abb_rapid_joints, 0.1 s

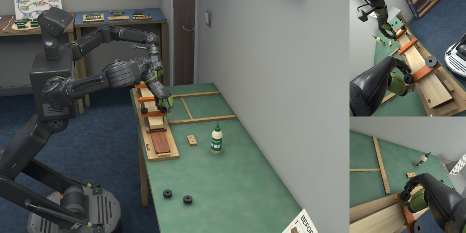R joints 118 30 -114 109 77 -93 120, 492 -164 101, 0 0 -100, 70 -72 0, 33, tips 15 23 124, 24 70 125, 6 70 125, -10 43 56, -22 41 51. L joints 104 45 -102 86 131 -68 -60, 494 159 100, 0 0 -100, 4 100 0, 33, tips 17 -23 124, 24 -71 126, 6 -71 125, -10 -41 57, -22 -41 52. Torso joints 336. Base. Camera 234 -1685 916, 17 86 -48, 98 -20 0
T_ROB_R: MoveAbsJ [117.6,30.0,-113.8,108.7,77.5,-92.8,120.3], vmax, fine, tool0;
T_ROB_R: g_MoveTo 32.7;
T_ROB_R: Set_thumb [15.1,22.5,124.3];
T_ROB_R: Set_index [23.9,70.2,124.8];
T_ROB_R: Set_middle [6.4,70.3,124.9];
T_ROB_R: Set_ring [-9.9,43.4,55.6];
T_ROB_R: Set_little [-21.8,41.4,51.1];
T_ROB_L: MoveAbsJ [104.1,45.5,-101.9,85.6,131.4,-67.9,-59.7], vmax, fine, tool0;
T_ROB_L: g_MoveTo 33.1;
T_ROB_L: Set_thumb [17.4,-23.2,124.4];
T_ROB_L: Set_index [24.1,-71.3,125.7];
T_ROB_L: Set_middle [5.8,-71.4,125.0];
T_ROB_L: Set_ring [-10.0,-41.4,57.1];
T_ROB_L: Set_little [-22.1,-40.9,52.3];
Set_torso [336.2];
Set_base [0.0,0.0,0.0];

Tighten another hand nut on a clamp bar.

T_ROB_R: MoveAbsJ [117.8,31.5,-113.8,110.3,75.8,-90.8,116.7], vmax, fine, tool0;
T_ROB_R: g_MoveTo 32.4;
T_ROB_R: Set_thumb [15.0,23.9,124.0];
T_ROB_R: Set_index [23.9,70.0,124.8];
T_ROB_R: Set_middle [6.3,70.2,125.0];
T_ROB_R: Set_ring [-10.2,42.8,55.5];
T_ROB_R: Set_little [-21.2,41.0,51.2];
T_ROB_L: MoveAbsJ [104.2,45.5,-101.9,85.7,131.3,-67.9,-59.7], vmax, fine, tool0;
T_ROB_L: g_MoveTo 33.7;
T_ROB_L: Set_thumb [16.3,-22.7,124.4];
T_ROB_L: Set_middle [5.7,-71.9,125.0];
T_ROB_L: Set_ring [-10.0,-40.5,61.5];
T_ROB_L: Set_little [-21.0,-39.3,57.4];
Set_base [0.0,0.1,0.0];
